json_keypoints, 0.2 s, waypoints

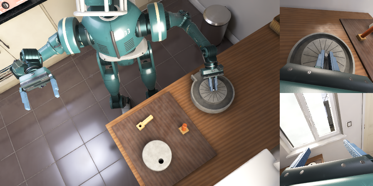R 435 -278 507, 96 26 -7, 26 -96 -6, 110. L 314 478 85, 74 4 -67, 6 -100 0, 14. Base. Camera 810 137 1274, -41 -5 -91, 11 99 -11
{"right": {"points": [320.0, -309.6, 515.8, 418.4, -215.2, 511.3, 452.3, -340.5, 503.4]}, "left": {"points": [224.8, 472.7, 165.3, 314.9, 460.4, 85.1, 312.9, 494.8, 85.0]}, "base": [0.0, 0.0, 0.000]}

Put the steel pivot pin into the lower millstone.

{"right": {"points": [319.9, -309.7, 516.0, 418.4, -215.3, 511.5, 452.3, -340.6, 503.6]}, "left": {"points": [224.8, 473.4, 164.6, 314.4, 468.3, 84.3, 313.2, 488.3, 84.3]}, "base": [-0.1, 0.1, 0.000]}
